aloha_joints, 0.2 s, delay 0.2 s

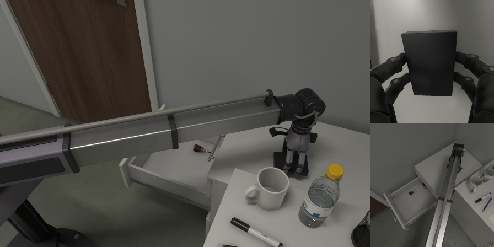R joints -37 245 270 -4 -92 -66, 852 577 646, 2 -7 -100, -22 97 -8, 66, tips 18 -43 147, 18 39 147, -18 40 146, -18 -42 147. Torso joints 562. Camera 811 -127 1485, -31 63 -71, 91 41 -4
[-0.641, 0.245, 0.270, -0.070, -1.602, -1.154, 0.52, 0.018, -0.043, 0.147, 0.018, 0.039, 0.147, -0.018, 0.040, 0.146, -0.018, -0.042, 0.147, 0.562]

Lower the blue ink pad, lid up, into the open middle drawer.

[-0.716, 0.208, 0.233, -0.061, -1.591, -1.347, 0.41, 0.018, -0.035, 0.146, 0.018, 0.022, 0.144, -0.018, 0.022, 0.144, -0.018, -0.021, 0.144, 0.561]
